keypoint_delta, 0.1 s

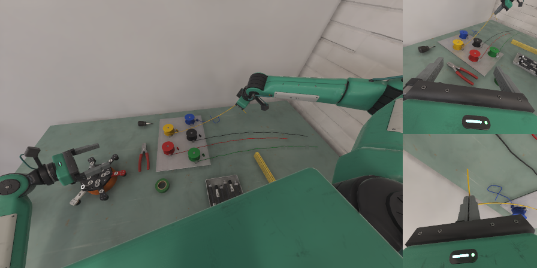R 214 463 596, -2 85 52, -60 41 -69, 1. L -389 453 269, 69 30 66, 70 -1 -72, 110. Base. Head -20 50. Camera 642, 0 77 64, 100 0 0

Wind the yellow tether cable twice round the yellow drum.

R520562516505507488509502495 L500500500 E501500
